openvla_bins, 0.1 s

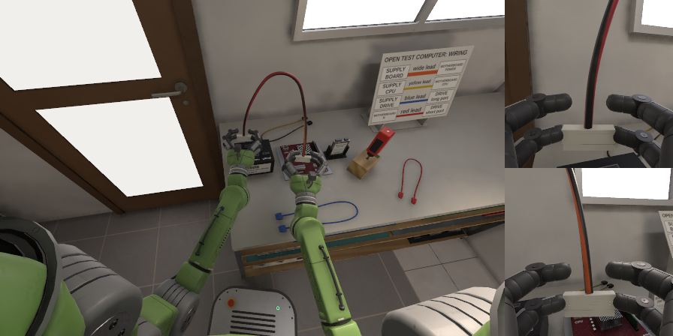R 172 -48 685, 9 -88 47, 100 7 -5, 31, tips 18 -23 130, 18 23 130, -18 31 132, -18 -31 132. L -31 -129 742, 9 -88 48, 100 7 -5, 31, tips 18 23 131, 18 -24 130, -18 -32 132, -18 31 132. Base. Camera 1587, 0 -58 -81

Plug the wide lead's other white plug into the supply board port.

128 128 128 128 128 128 62 128 128 128 128 128 128 128 128 128 128 128 128 128 128 128 128 128 128 63 128 128 128 128 128 128 128 128 128 128 128 128 129 126 129
